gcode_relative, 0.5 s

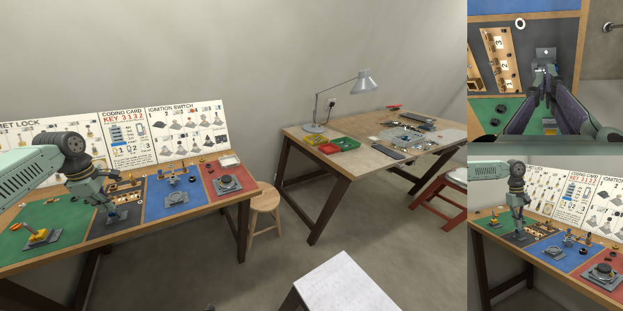R 716 249 70, 2 -1 -100, -100 4 -2, 0. Base. Camera 238 -32 514, 77 -30 -56, -36 -93 0

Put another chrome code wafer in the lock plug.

G91 G1 X-0.1 Y0.0 Z0.8 A0.0 B0.0 C0.0 S14.0
